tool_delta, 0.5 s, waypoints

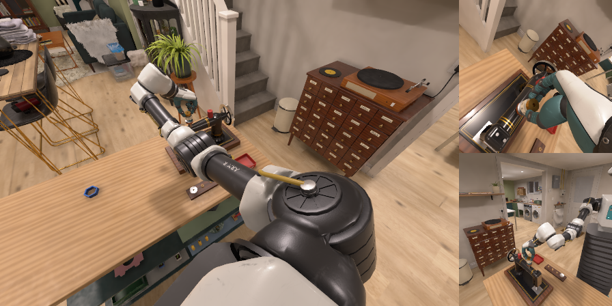R -184 468 642, 0 100 0, 66 0 75, 21, tips 15 28 125, 24 64 126, 7 65 126, -10 40 66, -21 39 60. Base. Head -49 49. Camera 731, 0 76 65, 100 0 0

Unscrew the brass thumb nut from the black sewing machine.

R500499501500500500482t503532486i498484494m499483491r500500494l501501495 B500500500
